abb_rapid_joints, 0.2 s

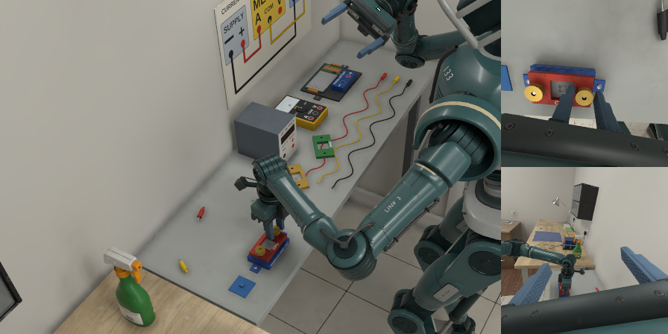R joints 55 18 -29 133 -118 65 -7, 372 44 457, 35 94 -7, 87 -29 40, 110. L joints 39 58 -46 102 -114 93 21, 433 334 48, -1 0 -100, -21 -98 0, 31. Torso joints 443. Base. Camera -97 1224 1214, 40 -62 -67, -87 -48 -9
T_ROB_R: MoveAbsJ [54.7,18.0,-28.7,133.4,-118.1,65.0,-7.1], vmax, fine, tool0;
T_ROB_R: g_MoveTo 110.0;
T_ROB_L: MoveAbsJ [38.9,57.5,-45.7,101.7,-114.4,93.4,21.0], vmax, fine, tool0;
T_ROB_L: g_MoveTo 30.7;
Set_torso [442.7];
Set_base [0.0,0.0,0.0];

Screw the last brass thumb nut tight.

T_ROB_L: MoveAbsJ [36.7,56.4,-42.2,101.8,-115.6,95.0,51.2], vmax, fine, tool0;
